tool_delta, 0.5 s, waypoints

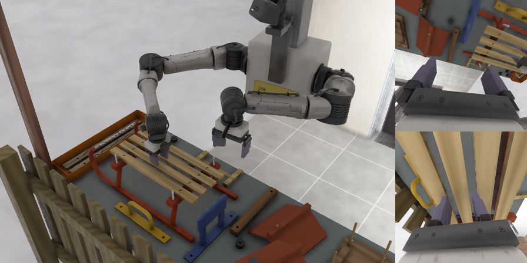R -175 1098 1235, 0 100 0, 65 0 76, 44. L 92 862 1021, 0 100 0, -84 0 54, 94. Base. Camera 1298, -1 62 79, 100 2 0

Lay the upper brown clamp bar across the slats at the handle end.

R537508501500500504500 L500500500 B502514517
